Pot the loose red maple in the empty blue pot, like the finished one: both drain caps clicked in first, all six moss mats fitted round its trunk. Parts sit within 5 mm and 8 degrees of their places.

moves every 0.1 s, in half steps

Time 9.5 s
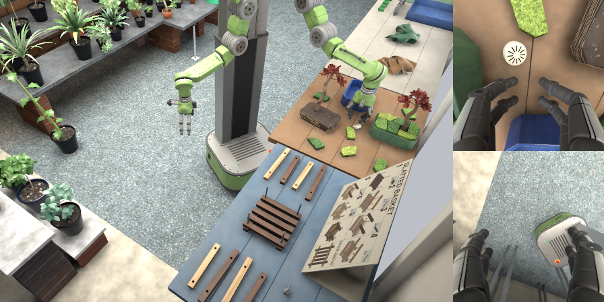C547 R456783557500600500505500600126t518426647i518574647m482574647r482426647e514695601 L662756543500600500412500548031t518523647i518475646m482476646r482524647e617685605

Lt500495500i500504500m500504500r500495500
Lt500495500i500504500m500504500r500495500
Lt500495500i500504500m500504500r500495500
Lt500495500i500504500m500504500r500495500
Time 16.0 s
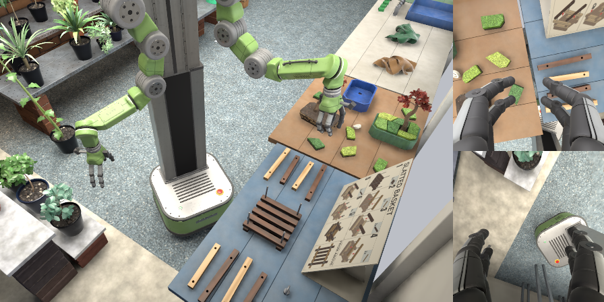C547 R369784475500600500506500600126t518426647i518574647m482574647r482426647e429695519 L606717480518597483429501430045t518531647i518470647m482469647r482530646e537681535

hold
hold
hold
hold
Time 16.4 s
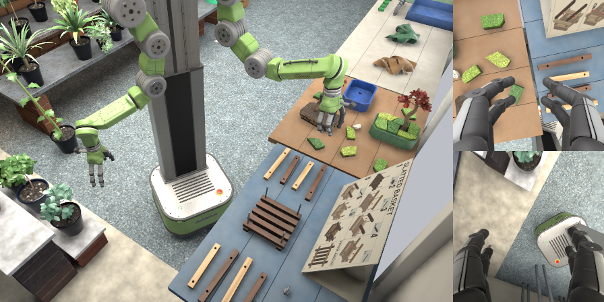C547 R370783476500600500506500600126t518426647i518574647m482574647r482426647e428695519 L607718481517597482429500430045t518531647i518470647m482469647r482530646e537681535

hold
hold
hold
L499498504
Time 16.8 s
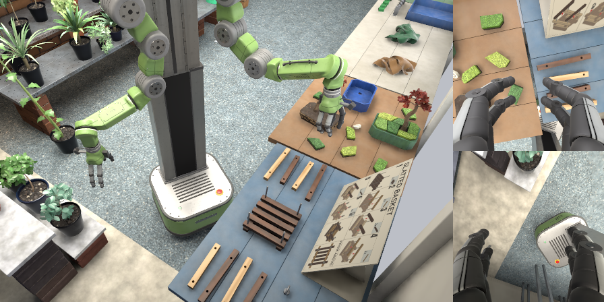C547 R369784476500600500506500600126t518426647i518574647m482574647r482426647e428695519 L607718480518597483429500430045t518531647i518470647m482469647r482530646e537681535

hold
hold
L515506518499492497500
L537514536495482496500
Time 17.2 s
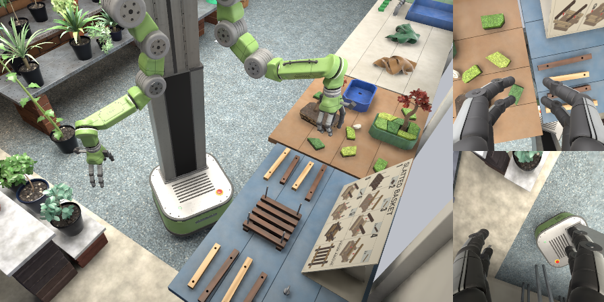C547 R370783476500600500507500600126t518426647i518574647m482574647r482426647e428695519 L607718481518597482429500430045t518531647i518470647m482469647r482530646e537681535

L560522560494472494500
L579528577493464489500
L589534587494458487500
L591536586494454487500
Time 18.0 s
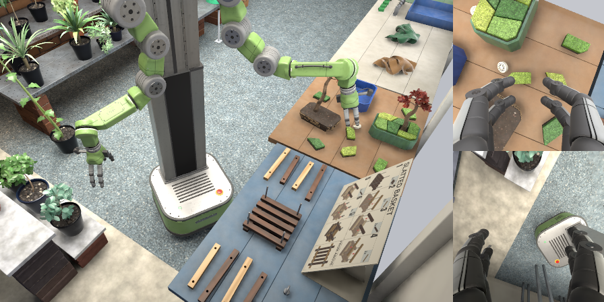C547 R370783476500600500506500600126t518426647i518574647m482574647r482426647e428695519 L643733513538592494485499401045t518531647i518470647m482469647r482530646e547683542

L591542569501440492500
L584538564503444492500
L562526548502458494500
L538516532502474494500
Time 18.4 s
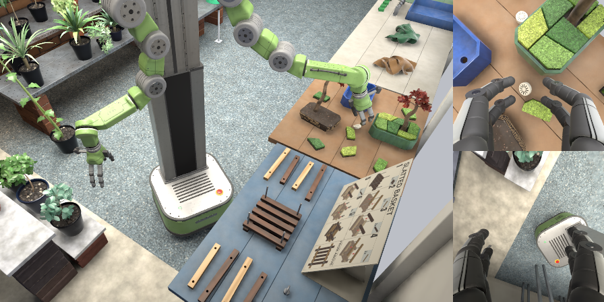C547 R370783476500600500506500600126t518426647i518574647m482574647r482426647e428695519 L661741526541591510523500403045t518531647i518470647m482469647r482530646e561676541

L516506514501488496500
hold
hold
hold
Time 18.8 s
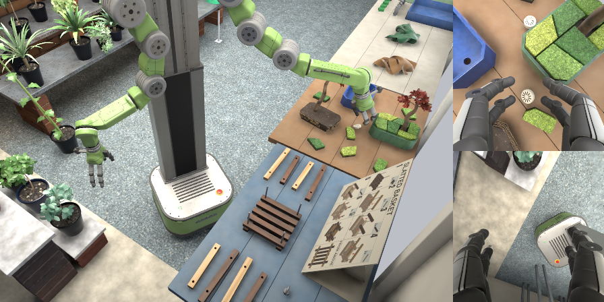C547 R370783476500600500506500600126t518426647i518574647m482574647r482426647e428695519 L663742528542590512528500404045t518531647i518470647m482469647r482530646e563674540

hold
hold
hold
hold
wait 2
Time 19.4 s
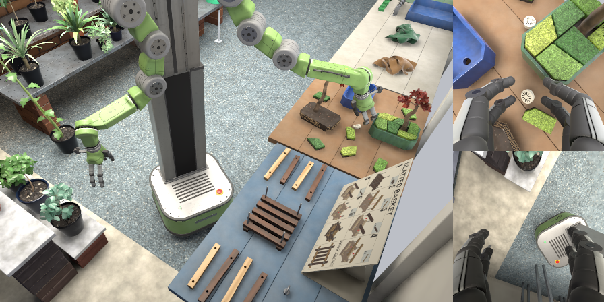C547 R370783476500600500506500600126t518426647i518574647m482574647r482426647e428695519 L663742528542590512528500404045t518531647i518470647m482469647r482530646e563674540

L497512501
L497528501498498499500
L497540501
L497544501
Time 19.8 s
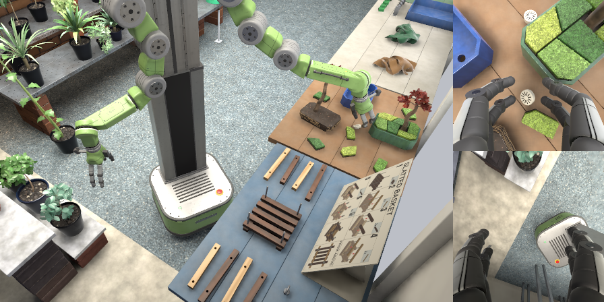C547 R370783476500600500506500600126t518426647i518574647m482574647r482426647e428695519 L663746528542590512529500404044t518530647i518470647m482469647r482530646e564674540

L499538502501500498500
L499530502t500498500i500503500m500503500r500497500
L497516501t500495500i500505500m500505500r500495500
Li500505500
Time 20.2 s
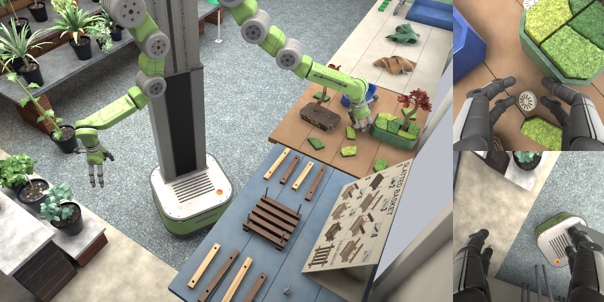C547 R370783476500600500506500600126t518426647i518574647m482574647r482426647e428695519 L663754528542590513529500404041t518528646i518471647m482471647r482529646e566673540

L497500501t500495500i500505500m500505500r500495500
Lt500495500i500505500m500505500r500495500
Lt500495500i500505500m500505500r500495500
Lt500495500i500505500m500505500r500495500
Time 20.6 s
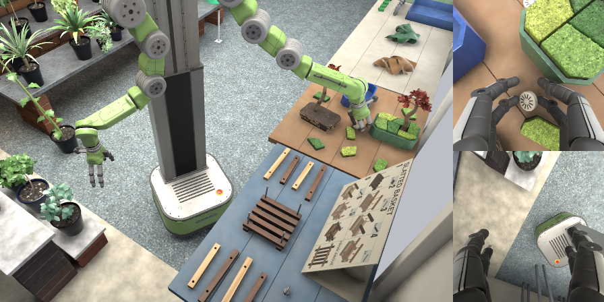C547 R370783476500600500506500600126t518426647i518574647m482574647r482426647e428695519 L663755528542590512529500404026t518521646i518478647m482477646r482522646e566673540

Lt500495500i500505500m500505500r500495500
Lt500495500i500505500m500505500r500495500
Lt500495500i500505500m500500499r500501500
Lt500495500i500505500m500499500r500501500
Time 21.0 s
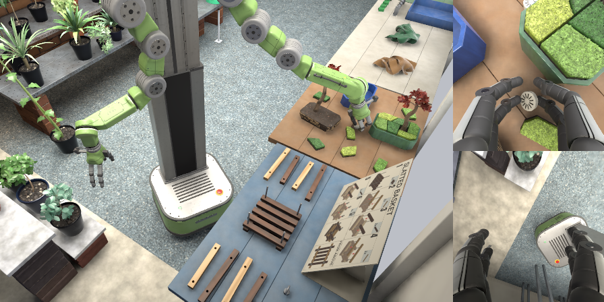C547 R370783476500600500506500600126t518426647i518574647m482574647r482426647e428695519 L663755528542590512529500404014t518514646i518484647m482480647r482520647e566673540

Lt500495500i500505500
Lt500495500i500505500
Lt500495500i500505500
Lt500495500i500505500m500501500
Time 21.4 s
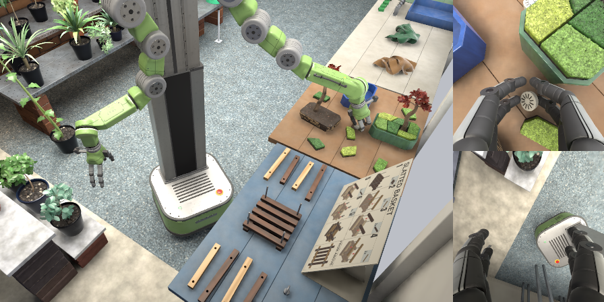C547 R370783476500600500506500600126t518426647i518574647m482574647r482426647e428695519 L663755528542590512529500404002t518508646i518489647m482479647r482521647e566673540

Lt500496500i500505500
Lt500500499i500501500m500502500r500498500
Lt500497498i500506497m500507498r500493498
Lt500494497i500511495m500512496r500488496
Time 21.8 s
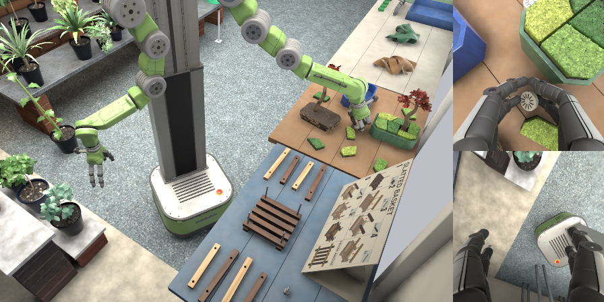C547 R370783476500600500506500600126t518426647i518574647m482574647r482426647e428695519 L663755528542590512529500404000t518506646i518492647m482480647r482520647e566673540

Lt500492497i500513494m500514495r500486495
Lt500498499i500503498m500504498r500496498
Lr500497499
Lm500503499
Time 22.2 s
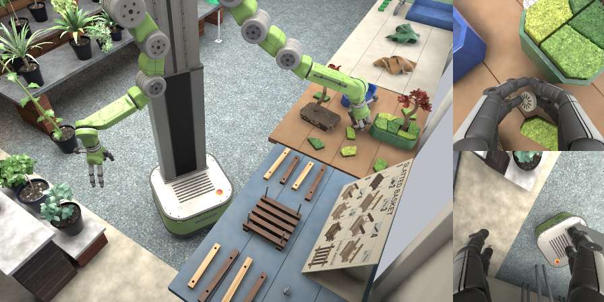C547 R370783476500600500506500600126t518426647i518574647m482574647r482426647e428695519 L663754528542590512529500404000t518505646i518493646m482482646r482518646e566673540

hold
L497498501
hold
hold
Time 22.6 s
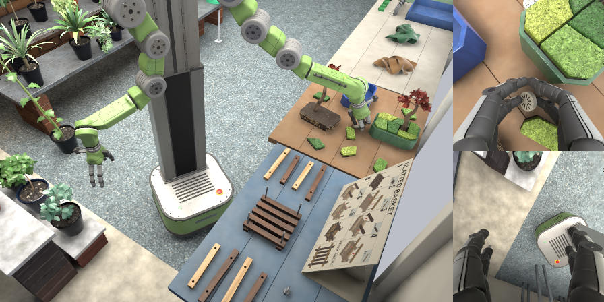C547 R370783476500600500506500600126t518426647i518574647m482574647r482426647e428695519 L663754528542590513529500404000t518505646i518492646m482482646r482518646e566673540

hold
hold
hold
hold
hold
hold
hold
hold
Lt500499499
hold
hold
hold
Lt500497500i500504499
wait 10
L497496501t500499498i500504498
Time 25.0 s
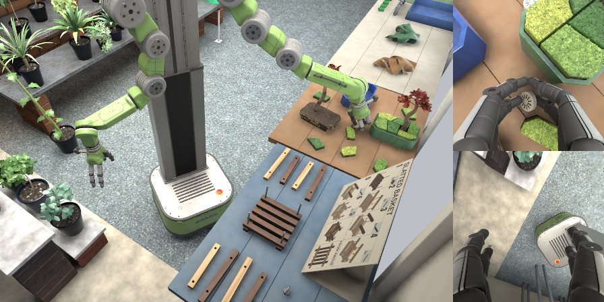C547 R370783476500600500506500600126t518426647i518574647m482574647r482426647e428695519 L663754528542590512529500404000t518505646i518492646m482482646r482518646e566673540

L497480501
L494462498500504500500t500498499
L481444487500518500500
L463434477501534498500
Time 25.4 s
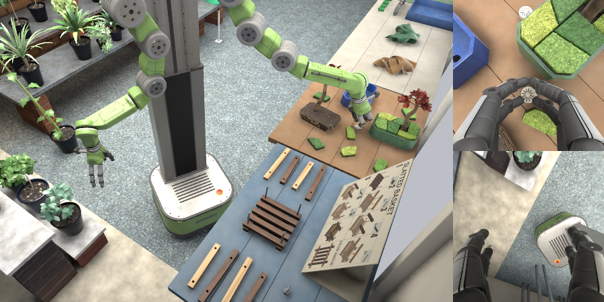C547 R370783476500600500506500600126t518426647i518574647m482574647r482426647e428695519 L662748527543590510524500403000t518506646i518493646m482485645r482515645e562676541

L448432468499550497500t500500501i500501501m500499502r500501502e430546519
L438434460499560497500t500498501i500503501m500501502r500499502e432542519
L434434457500566500500t500498500m500502501r500498501
L435432455500566500500m500505500r500495500
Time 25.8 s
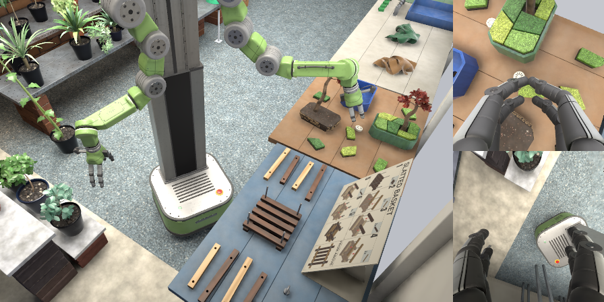C547 R369783476500600500507500600126t518426647i518574647m482574647r482426647e428695519 L648732517545589490478500402000t518506647i518493648m482486647r482514647e548684544

L437430456500566500500m500505500r500495500
L437430456500566500500m500505500r500495500
L443432457499562502500m500505500r500495500
L449440464499556502500m500505500r500495500
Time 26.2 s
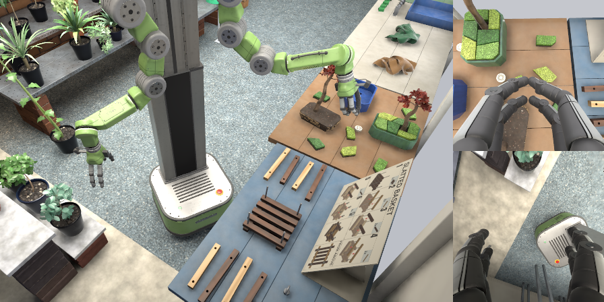C547 R370783476500600500506500600126t518426647i518574647m482574647r482426647e428695519 L636718508537589472438501421000t518506647i518493648m482492647r482508647e542684546

L463454473499540502500i500505498m500502499r500498499
L476472483499526502500t500494498i500509497m500505498r500495498
L488486492
L496496499500504500500i500508497m500504498r500496498
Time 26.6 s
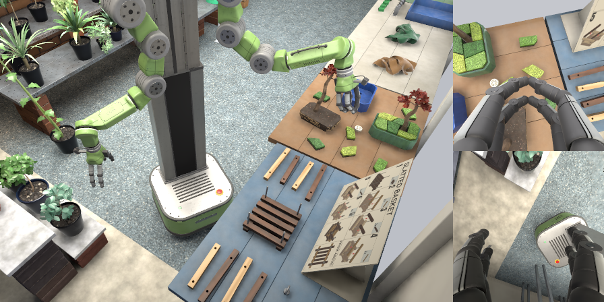C547 R370783476500600500506500600126t518426647i518574647m482574647r482426647e428695519 L631714504531589467427500432000t518506647i518494648m482493646r482506646e542683546

hold
Lt500496498i500507497
L497498501
Lt500496497i500507496m500504498r500496498
L496496501501502503500i500506497m500504499r500496499
L490494499504508506500t500503499i500498498m500497500r500503500
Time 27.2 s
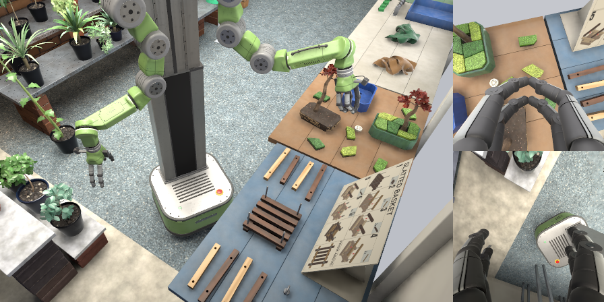C547 R370783476500600500506500600126t518426647i518574647m482574647r482426647e428695519 L631713504530590467426500433000t518506647i518494647m482493646r482506646e542682546

L479488495510514508500t500514500i500486500m500487501r500513501
L460482488517526512500t500517500i500480500m500482501r500519501
L443474483520538515500t500517500i500482500m500484500r500516500
L439468481519542513500t500509500
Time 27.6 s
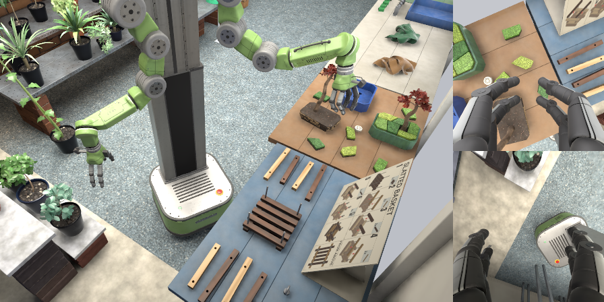C547 R370783476500600500506500600126t518426647i518574647m482574647r482426647e428695519 L622710501516595473413501450033t518525647i518476647m482477647r482523647e544678543

L444470483516538510500i500496500r500504500e502480482
L458476488511528506500e503488486
L473484491507518504500t500499500
Li500501500
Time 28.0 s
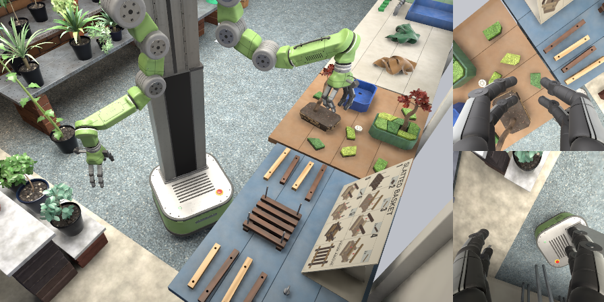C547 R369783476500600500506500600126t518426647i518574647m482574647r482426647e428695519 L614706499508597478406500466037t518526647i518473647m482474646r482526647e544676541

L496498501
hold
hold
hold
B498503498
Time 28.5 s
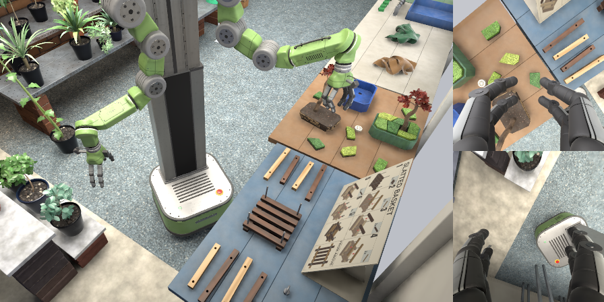C547 R370783476500600500506500600126t518426647i518574647m482574647r482426647e428695519 L614706499508597478406500466035t518526647i518474647m482474646r482526647e544675541

B494509495
B489515492
B485521489
B482527486
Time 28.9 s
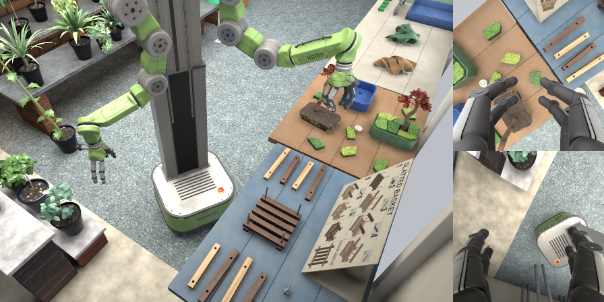C547 R371784483500600500509500600126t518426647i518574647m482574647r482426647e431695525 L615705501508597478405500468035t518526647i518474647m482474646r482526647e547675545

B478533483
B475538480
B472542477
B469546475
